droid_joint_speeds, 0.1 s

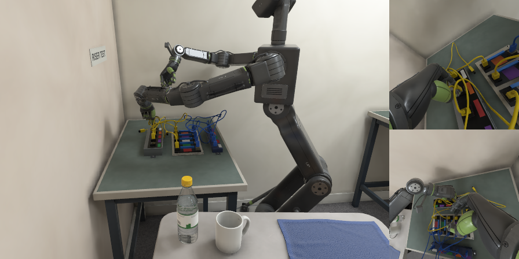R joints 83 25 -71 68 106 -72 55, 555 -5 292, -52 66 -54, 82 20 -54, 28, tips 15 26 124, 24 68 126, 6 69 126, -10 40 66, -21 39 59. L joints 70 20 -72 45 101 -63 -50, 614 103 88, -11 -5 -99, -42 91 0, 0, tips 16 -35 125, 16 -56 126, 7 -45 63, -10 -43 56, -22 -41 51. Torso joints 457. Base. Camera 13 1293 553, 28 -89 -35, -95 -30 -1

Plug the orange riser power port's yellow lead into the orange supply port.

[0.00, -0.01, 0.00, -0.01, 0.00, 0.00, -0.01, 0.71, 0.000, 0.000, 0.000, 0.000, 0.000, 0.000, 0.000, 0.000, 0.000, 0.000, 0.000, 0.000, 0.000, 0.000, 0.000, 0.00, -0.01, 0.00, -0.02, 0.00, 0.00, -0.01, 1.00, 0.000, 0.000, 0.000, 0.000, 0.000, 0.000, 0.000, 0.000, 0.000, 0.000, 0.000, 0.000, 0.000, 0.000, 0.000, 0.000, 0.000, 0.000, 0.00]
